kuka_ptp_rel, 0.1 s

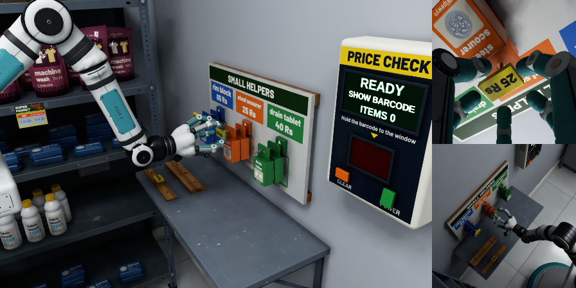R joints 11 42 119 -2 -73 1, 733 -126 253, 99 -16 3, -2 0 100, 53, tips 0 -34 146, 32 -10 146, 20 28 146, -20 28 147, -34 -11 146. Torso joints 735. Base. Camera 119 -956 663, 54 74 -40, 80 -60 -3

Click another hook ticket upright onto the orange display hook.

PTP_REL {A1 -0.09, A2 -0.03, A3 0.35, A4 0.09, A5 -0.31, A6 -0.04}
GRIP(34.4)
SET_thumb({thumb_x 0.0, thumb_y 3.4, thumb_z 0.0})
SET_index({index_x -2.8, index_y 0.6, index_z -0.4})
SET_middle({middle_x -1.7, middle_y -2.9, middle_z 0.0})
SET_ring({ring_x 1.8, ring_y -3.2, ring_z 0.0})
SET_little({little_x 3.6, little_y 1.2, little_z 0.0})
